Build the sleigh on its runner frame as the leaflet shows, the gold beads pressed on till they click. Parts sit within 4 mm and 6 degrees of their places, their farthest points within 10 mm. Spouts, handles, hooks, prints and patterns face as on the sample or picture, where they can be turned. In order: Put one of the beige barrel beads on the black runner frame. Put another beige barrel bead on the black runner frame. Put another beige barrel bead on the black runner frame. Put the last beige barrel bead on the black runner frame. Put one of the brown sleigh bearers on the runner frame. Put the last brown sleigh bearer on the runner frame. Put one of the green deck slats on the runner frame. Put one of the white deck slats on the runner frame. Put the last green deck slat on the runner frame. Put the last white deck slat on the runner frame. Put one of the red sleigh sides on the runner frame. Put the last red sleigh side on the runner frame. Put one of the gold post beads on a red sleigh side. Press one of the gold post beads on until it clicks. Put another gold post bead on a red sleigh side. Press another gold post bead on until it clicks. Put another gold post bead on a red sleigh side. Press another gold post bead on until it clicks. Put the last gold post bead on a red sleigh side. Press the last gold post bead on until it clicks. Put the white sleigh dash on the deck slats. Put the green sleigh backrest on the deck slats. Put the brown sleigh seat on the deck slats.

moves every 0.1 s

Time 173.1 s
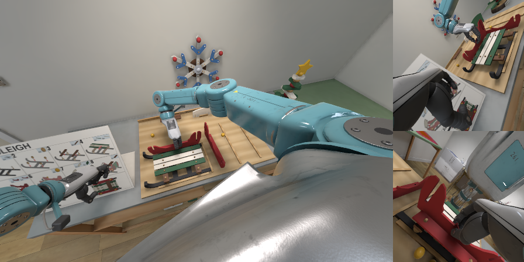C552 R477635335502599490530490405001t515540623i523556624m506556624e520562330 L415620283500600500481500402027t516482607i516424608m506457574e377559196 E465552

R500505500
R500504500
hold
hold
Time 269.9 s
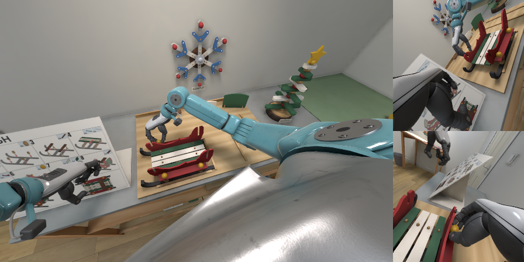C552 R458619330500597476400500500015t515532624i524561626m507562625e546590317 L417605280500600500481500402027t516482607i516424608m506457574e376553193 E465552

R500502501
R499503501
R499504500
R500505500
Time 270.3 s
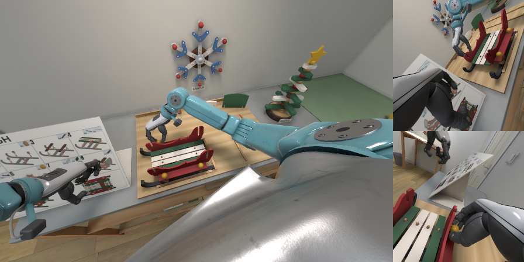C552 R458621330500597476400500500015t515532624i524561626m507562625e546591317 L417605280500600500481500402027t516482607i516424608m506457574e376553193 E465552

R500506500
R500506500
R500506500
R500506500
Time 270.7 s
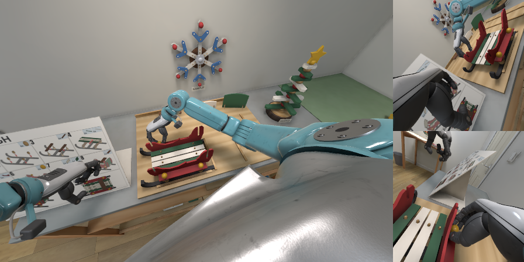C552 R458623330500597476400500500015t515532624i524561626m507562625e546591316 L417605280500600500481500402027t516482607i516424608m506457574e376553193 E465552

R500505500
R500504500
hold
hold
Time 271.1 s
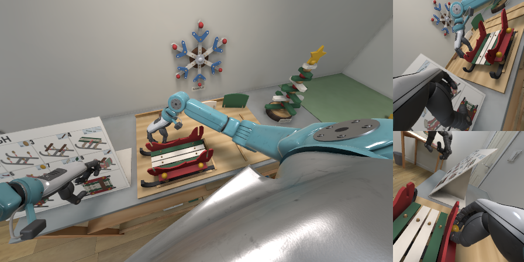C552 R458624330500597476400500500015t515532624i524561626m507562625e546592316 L417605280500600500481500402027t516482607i516424608m506457574e376553193 E465552

hold
R500501500t501502499i499498499
Rt500499500i500499500m500499500
Ri500501500m500501500
R500500500t500499500i500502500m500502500
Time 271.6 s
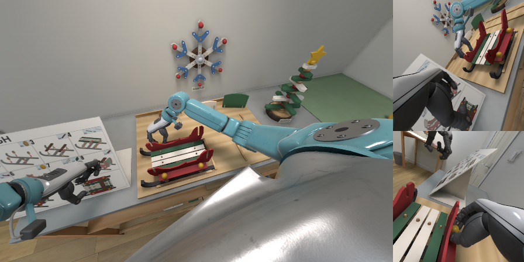C552 R458625330500597476400500500017t515530624i524562626m507562625e546592316 L417605280500600500481500402027t516482607i516424608m506457574e376553193 E465552

R500499500t500498500i500503500m500503500
R500498500t500497500i500503500m500504500
R500497500t500497500i500505500
R500495500i500503500
